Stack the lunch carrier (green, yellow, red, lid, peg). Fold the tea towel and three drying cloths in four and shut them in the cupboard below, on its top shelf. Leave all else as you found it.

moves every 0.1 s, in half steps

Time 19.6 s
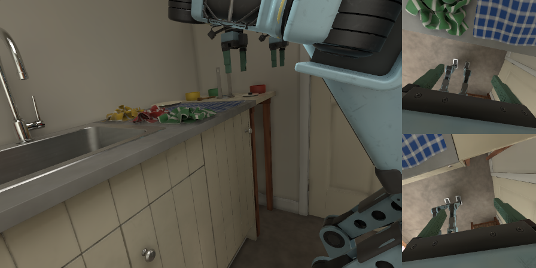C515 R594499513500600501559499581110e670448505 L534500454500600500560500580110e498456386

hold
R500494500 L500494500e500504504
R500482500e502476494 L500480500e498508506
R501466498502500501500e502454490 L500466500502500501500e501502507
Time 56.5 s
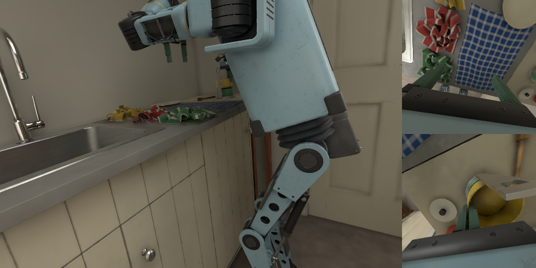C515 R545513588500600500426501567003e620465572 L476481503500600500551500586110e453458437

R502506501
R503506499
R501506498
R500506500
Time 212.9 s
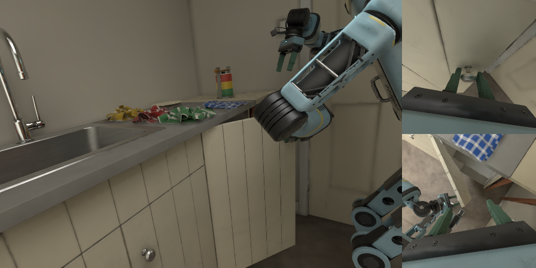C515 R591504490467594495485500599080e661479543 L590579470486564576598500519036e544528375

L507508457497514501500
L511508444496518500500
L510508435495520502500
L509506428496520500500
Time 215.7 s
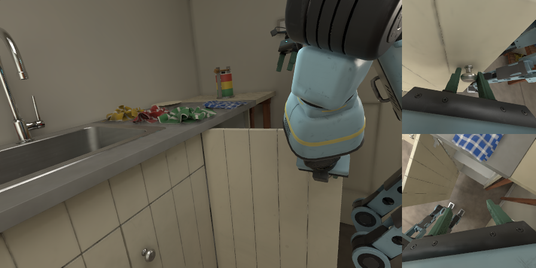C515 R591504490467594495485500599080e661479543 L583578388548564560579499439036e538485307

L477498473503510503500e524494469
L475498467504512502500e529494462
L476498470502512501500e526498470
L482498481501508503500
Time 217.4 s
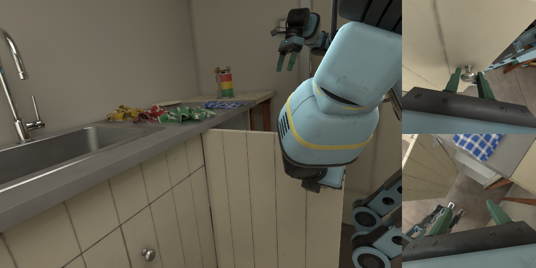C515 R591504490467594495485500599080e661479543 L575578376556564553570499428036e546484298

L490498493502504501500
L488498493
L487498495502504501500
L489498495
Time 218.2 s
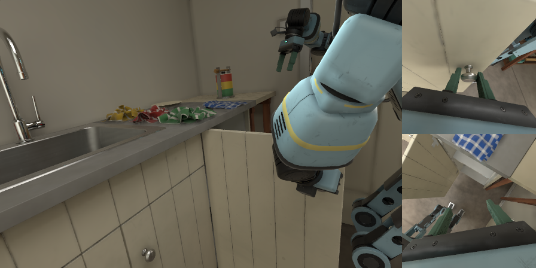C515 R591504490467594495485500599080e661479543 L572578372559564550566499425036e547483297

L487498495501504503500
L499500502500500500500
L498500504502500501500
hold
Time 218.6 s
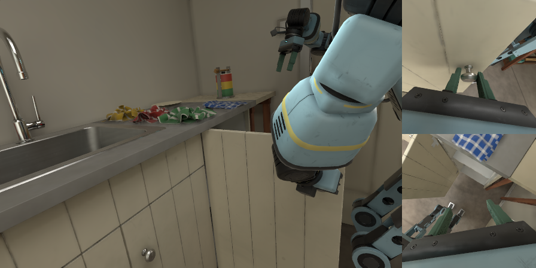C515 R591504490467594495485500599080e661479543 L572578372559564550565499424036e547483297

hold
hold
hold
L495498502501500503500
L492498499501502503500
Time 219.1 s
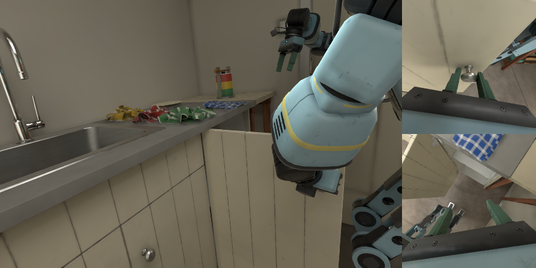C515 R591504490467594495485500599080e661479543 L572578372559564550565499424036e547483297

L491498496501504503500
L488498493
L497500501502500501500
hold
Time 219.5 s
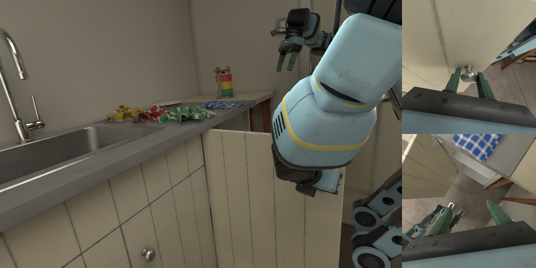C515 R591504490467594495485500599080e661479543 L572578372559564550565499424036e547483297

hold
hold
hold
hold
L497498503501500503516
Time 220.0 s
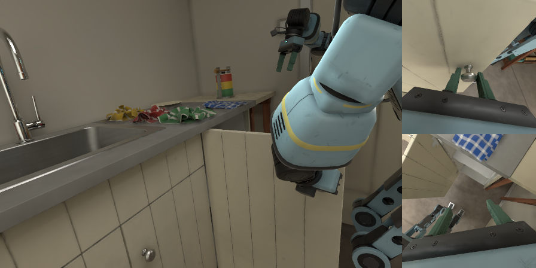C515 R591504490467594495485500599080e661479543 L572578372559564550565499424036e547483297

hold
hold
L500500500
hold
hold
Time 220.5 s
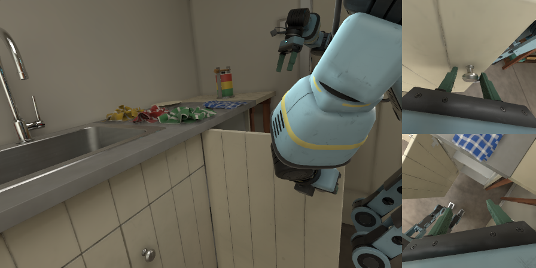C515 R591504490467594495485500599080e661479543 L571578373558564550565500424052e547483297

L499498497
L495496496
L488488488
L482482481
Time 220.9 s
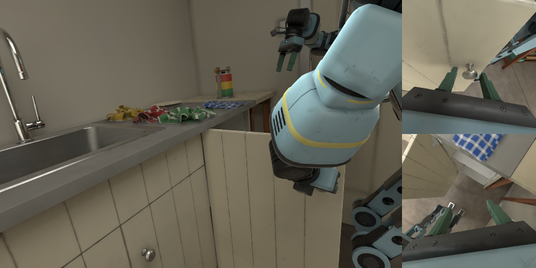C515 R591504490467594495485500599080e661479543 L569576371558564550565500424052e548482295

L477480477
L473476477
R493502501500502500500 L470470479500498500500
R483502504501504503503 L469464480497496501500
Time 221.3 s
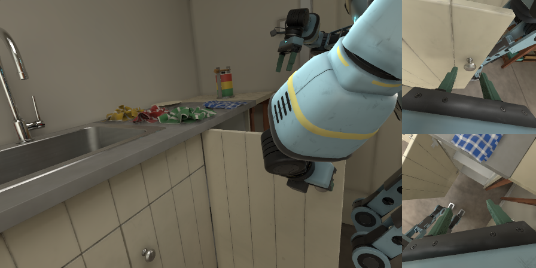C515 R589504491467594495486500599080e661479543 L563570366557565550566500425052e553479291

R465504507500510504500 L466452488494492504500
R446506510501516509500 L461438494493488506500
R432508512502520512500 L458428497492486508500
R426510514502524512503 L454422500490486509500
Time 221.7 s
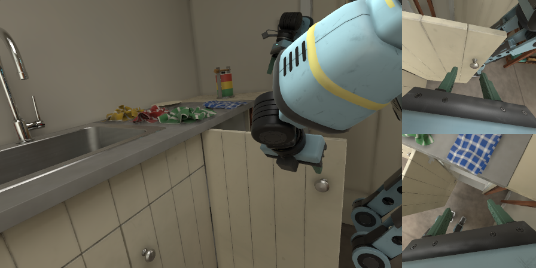C515 R577505493461592500499499600086e655481541 L554556364549571551572500431052e562474285

R422510515502524512500 L454420500490484509500
R421508516502522512500 L454420500490484509500
R424506515502522512500 L454420500490484509500
R424508515503524512504 L455420503492484509500
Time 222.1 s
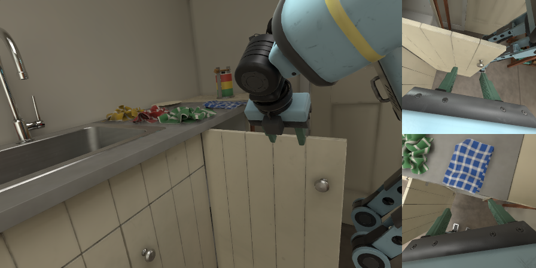C515 R560507496454588508516499599090e644483537 L544539364537578550580500440052e570471281

R426510514503524512500e458502482 L456422505492484508500
R433510515502520512500 L460424511491484507500
R444510513502518510500 L466424523489486506500
R455514509502514510500 L472424534490486504503
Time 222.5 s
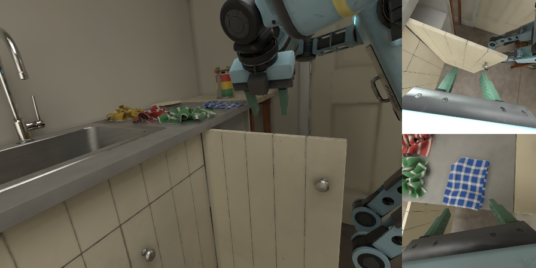C515 R547510499449585517531499595090e635484533 L536522368527584548587500450052e570470281

R464516508503512508500 L476426542490486502500
R468518508504512506500 L480426548490486504500
R470518509502512505500 L479428550490486504500
R470518509502510505500 L479428550490486502500
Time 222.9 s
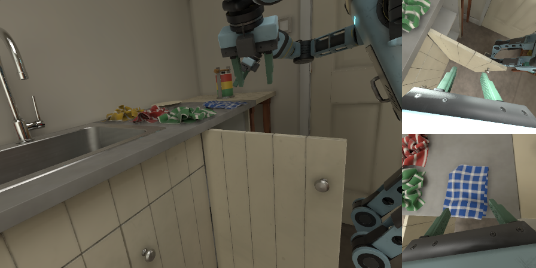C515 R540513500448582522538499592090e631486530 L531508377521588544591499459055e559471287

R468518508502510505500 L479428550490484502500
R469518506504510506500 L480428548490484504500
R471516507504510506500 L480428548490486504503e435488559
R471516507502510505500e492500492 L480428548490486502500e439478565
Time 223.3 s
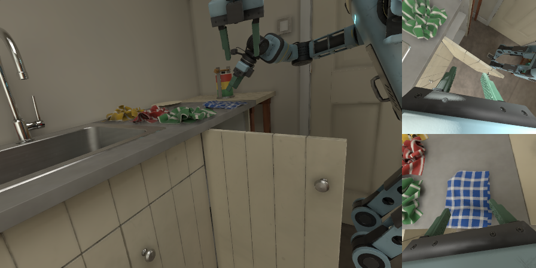C515 R533517502446579529546499589090e627488527 L526489389513592538596499470058e544470299

R470518509502510505500e480506485 L480428548490486502500
R471522507502512505500e479514482 L480428548490486504500
R469514506504512506500 L480426548490486504500
R471516507504510506500 L480430546490486504500
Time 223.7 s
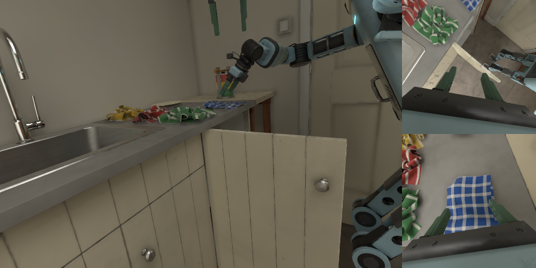C515 R526521504446576535554499584090e623489523 L521474399507595531598499481058e532463315

R473516506502508505500 L482434542490488502503e477448569
R477514508502508505500 L484440539492490503500e491436553
R485508504501506503500 L489460526494492504500e499450532
R493506501502504501500 L495480513e501478513
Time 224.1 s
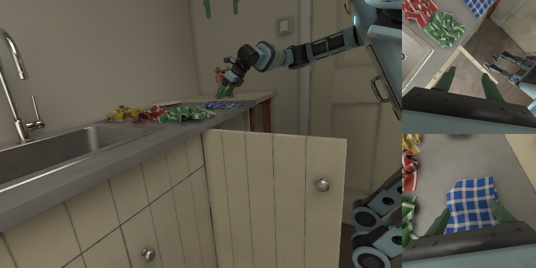C515 R522524505446575539558500581090e619491520 L518463406502597526599501488061e529452327

Le500492504
hold
L500502500500498500500
R499500502
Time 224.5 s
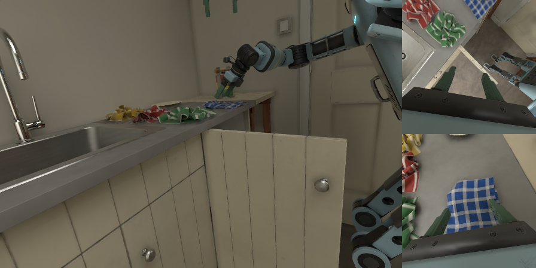C515 R521524505446574539559500581090e619491519 L518462406502597526599501489061e529450328

hold
R500502500
R497512501
R497522503
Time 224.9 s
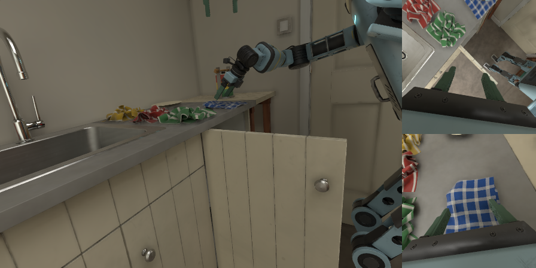C515 R521526505446574539559500581090e619492519 L518462406502597526599501489061e529450328

R494528504
R494528504
R494526504
R496526505
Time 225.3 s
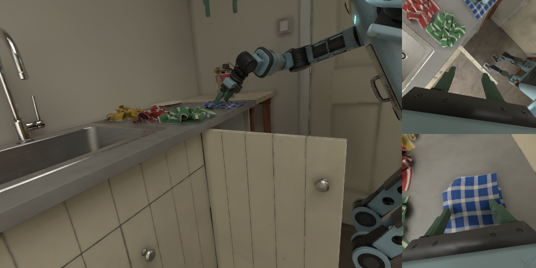C515 R520532506446574539559500581090e619495518 L518462406502597526599501489061e529450328

R498516504
R499506502
hold
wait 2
R500502500
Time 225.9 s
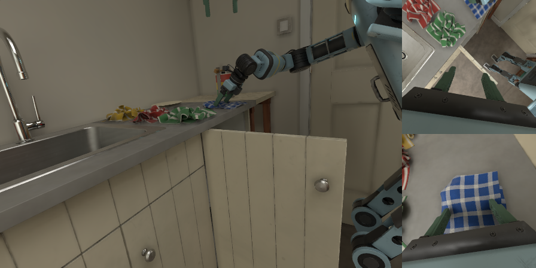C515 R519533507446574539559500581090e619496517 L518462406502597526599501489061e529450328

R500506500
R500508500
R500510500
R500512500
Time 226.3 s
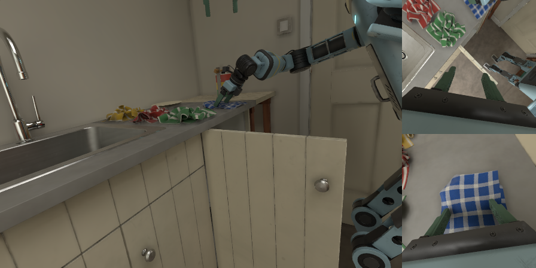C515 R519534507446574540559499581090e619496517 L518462406502597526599501489061e529450328

R500514500498500499500
hold
hold
R500512500498500499490
R500512500498500499490
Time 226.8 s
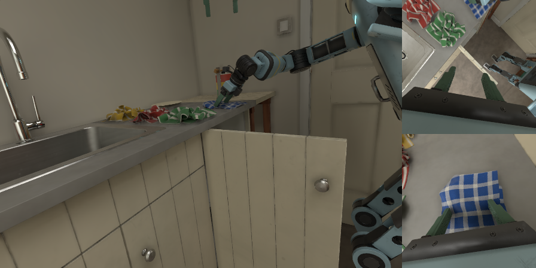C515 R519534507445574540558499581080e619496517 L518462406502597526599501489061e529450328

hold
R500510500496500498503
R500510500496500498494
R502510501498500499490
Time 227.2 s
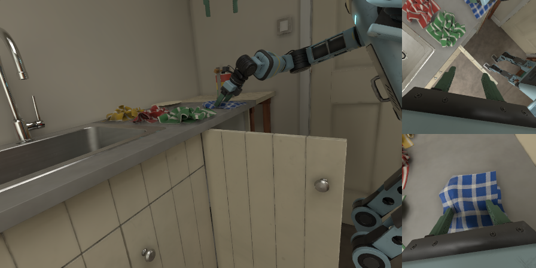C515 R519534507446574540558499581073e619496517 L518462406502597526599501489061e529451328

hold
R500510500496500498503
R500512500496500498494
R500512500498500499490
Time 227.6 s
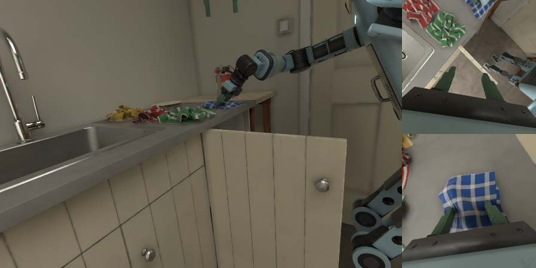C515 R519534507446574540558499581066e619496517 L518462406502597526599501489061e529450328

R500512500498500499490
R500512500498500499503
L497500501
hold
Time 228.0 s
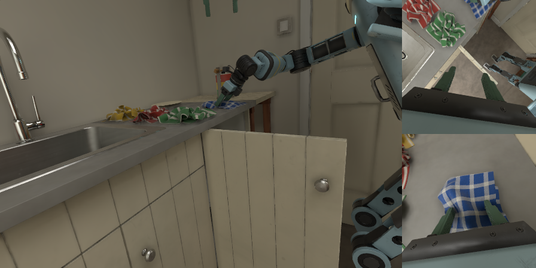C515 R519534506445573540558499581069e619496517 L518462406502597526599501489061e529450328

R502510501496500498490
R502510501496500498490
R499512502498500499490
R500512500498500499494
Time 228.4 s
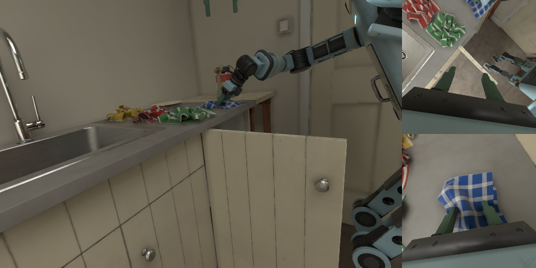C515 R519534507445574540558499581054e619496517 L518462406502597526599501489061e529450328

hold
hold
R501512498496500498492
hold
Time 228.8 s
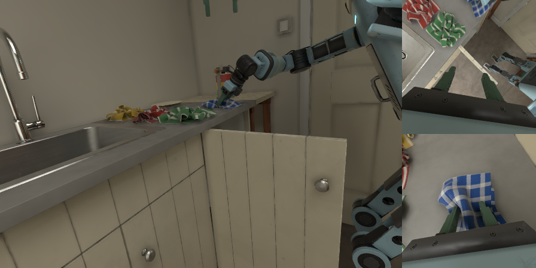C515 R519534507445574540558500581046e619496517 L518462406502597526599501489061e529450328

hold
hold
R500512500498500499493
hold
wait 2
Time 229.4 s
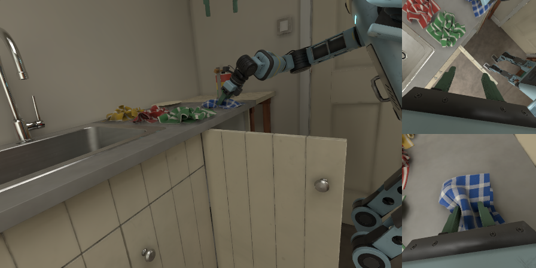C515 R519534507445574540558499581040e619496517 L518462406502597526599501489061e529450328

R498512499498500499492
hold
R501512498
hold
R500512500496500498493
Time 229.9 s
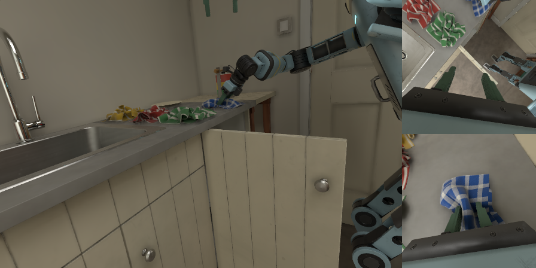C515 R519534507445573540558500581032e619497517 L518462406502597526599501489061e529450328

hold
hold
hold
R500512500499500497492
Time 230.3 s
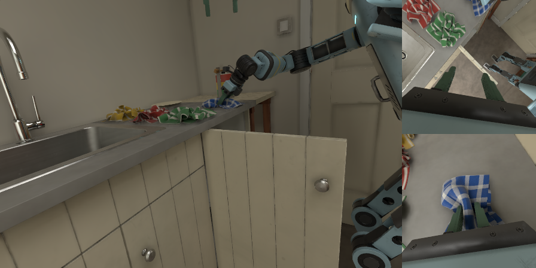C515 R519534507445574539558500581020e619497517 L518462406502597526599501489061e529450328

hold
hold
hold
R500512500498500499492
hold
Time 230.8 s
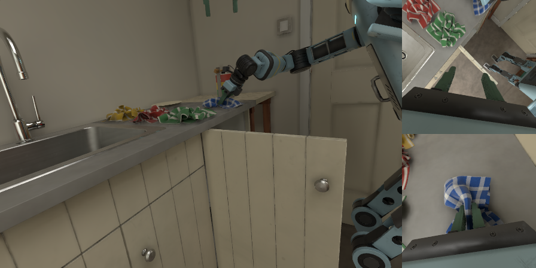C515 R519534507445574540558500581014e619497517 L518462406502597526599501489061e529450328

hold
hold
R500512500499500497493
R500512500499500497493
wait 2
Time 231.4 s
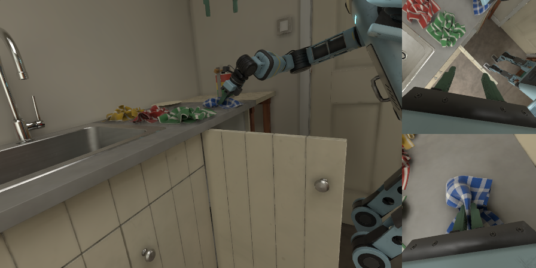C515 R519534507445573540559500581009e619496517 L518462406502597526599501489061e529450328

R500512500499500497495
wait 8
R500504500498500499500
R501504498
R501498498497500497500
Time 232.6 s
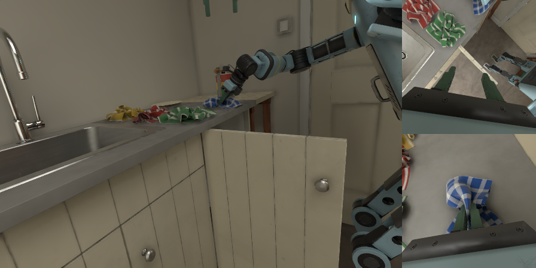C515 R519533507445574540558500581009e619496517 L518462406502597526599501489061e529450328

R503486497
R504474495
R507466494
R509462493
